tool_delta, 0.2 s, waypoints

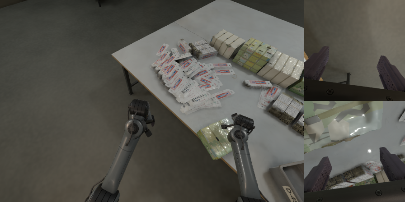R 558 768 284, 48 82 30, -34 -13 93, 94. L -49 661 232, 0 100 0, -97 0 -23, 94. Base. Camera 913, 0 86 51, 100 0 0

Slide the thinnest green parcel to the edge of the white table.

R477502523509508485500 L500500500 B500500500
